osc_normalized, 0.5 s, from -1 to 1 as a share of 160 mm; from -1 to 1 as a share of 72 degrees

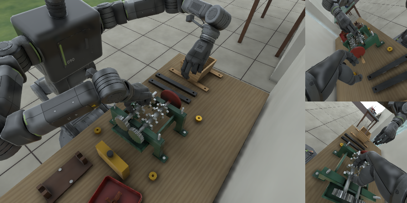R 477 -34 929, 0 2 -100, -1 100 2, 31, tips 15 23 124, 23 70 125, 6 69 126, -10 43 56, -22 42 51. L 540 225 957, -1 0 -100, -1 100 0, 37, tips 15 -21 124, 24 -73 125, 6 -72 125, -10 -40 66, -21 -39 59. Base. Camera 781 -344 1455, -39 53 -76, 78 62 3

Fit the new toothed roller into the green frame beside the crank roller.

[0.000, 0.000, -0.106, 0.000, 0.000, 0.000, 0.66, 0.006, -0.005, 0.001, 0.000, 0.000, 0.000, 0.000, 0.000, 0.000, 0.000, 0.000, 0.000, 0.000, 0.000, 0.000, 0.000, 0.000, 0.000, 0.000, 0.000, 0.000, 0.24, 0.000, 0.000, 0.000, 0.000, 0.000, 0.000, 0.000, 0.000, 0.000, 0.000, 0.000, 0.000, 0.000, 0.000, 0.000, 0.000, 0.000, 0.000]
